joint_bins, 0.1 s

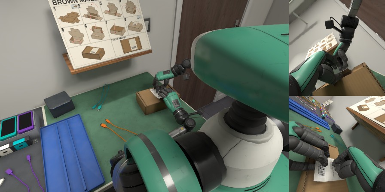R joints 82 50 -82 90 111 -41 -40, 569 -98 932, 12 23 -97, 41 87 26, 0, tips 14 47 118, 24 49 125, 4 47 123, -13 51 121, -28 53 109. L joints 43 7 -84 94 -67 -85 92, 497 -106 947, 92 0 -38, -38 -6 -92, 19, tips 15 -28 125, 21 -62 125, 4 -62 126, -12 -62 122, -27 -65 109. Torso joints 251. Base. Camera -72 279 1502, 70 -32 -64, -43 -90 -2

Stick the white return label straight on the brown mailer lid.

128 128 128 128 128 128 128 0 128 128 128 128 128 128 128 128 128 128 128 128 128 128 128 127 128 127 130 127 126 126 44 127 127 128 128 128 128 128 128 128 128 128 128 128 128 128 128 128 128 128
